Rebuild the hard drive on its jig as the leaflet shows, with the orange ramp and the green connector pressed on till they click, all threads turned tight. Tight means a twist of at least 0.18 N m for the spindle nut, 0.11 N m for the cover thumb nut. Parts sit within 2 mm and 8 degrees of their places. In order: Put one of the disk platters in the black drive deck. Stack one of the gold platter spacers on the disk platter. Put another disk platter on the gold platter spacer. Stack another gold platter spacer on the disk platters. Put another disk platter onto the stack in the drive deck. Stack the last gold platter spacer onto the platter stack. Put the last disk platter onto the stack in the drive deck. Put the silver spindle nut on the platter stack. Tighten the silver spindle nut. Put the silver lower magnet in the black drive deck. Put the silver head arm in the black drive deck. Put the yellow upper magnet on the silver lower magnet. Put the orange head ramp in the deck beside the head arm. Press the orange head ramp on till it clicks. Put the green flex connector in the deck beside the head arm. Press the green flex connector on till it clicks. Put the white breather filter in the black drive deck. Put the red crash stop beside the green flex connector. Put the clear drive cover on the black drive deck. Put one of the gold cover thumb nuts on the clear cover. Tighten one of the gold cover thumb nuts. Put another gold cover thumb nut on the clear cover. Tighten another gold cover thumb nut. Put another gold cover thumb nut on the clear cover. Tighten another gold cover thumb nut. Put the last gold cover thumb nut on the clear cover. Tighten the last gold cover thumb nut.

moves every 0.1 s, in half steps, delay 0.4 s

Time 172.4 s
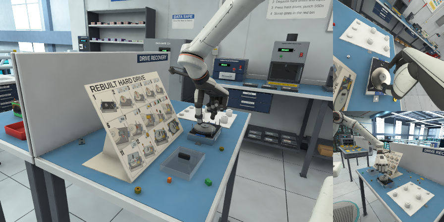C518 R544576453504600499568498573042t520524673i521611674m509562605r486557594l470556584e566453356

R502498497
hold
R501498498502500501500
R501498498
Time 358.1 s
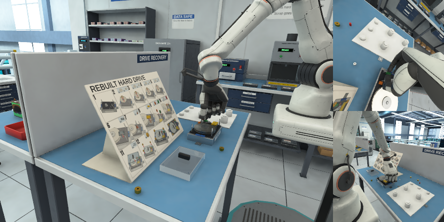C518 R548586475488598483554521582002t524549654i525584656m509562605r486557593l469555584e616445462

Rt500503500
Rt500503500i500496501
Rt500504500i500497501
Ri500496501
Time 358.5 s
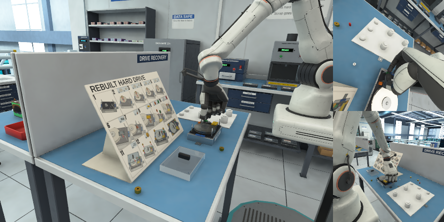C518 R548586475489598483554520581000t524554655i526581656m509562605r486557593l469555584e617445462

R501504498t500500499i500500501m499500501
R501502498t501502499i501499500m499500498r500500498l501500499
R501502498i501498499m499500496r500500496l501501497
R501500498t501504499i501497499m500500495r500500496l501501496
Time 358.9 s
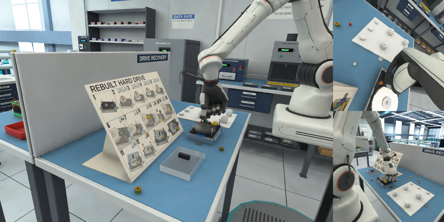C518 R548586475488598483554521582000t524558655i526577656m509562605r486557593l469555584e616445462

Rt500502499i500498500m500500495r500500496l501501496
Ri500499500m500500496r500501496l500501497
R502500501m500501497l500501498
hold
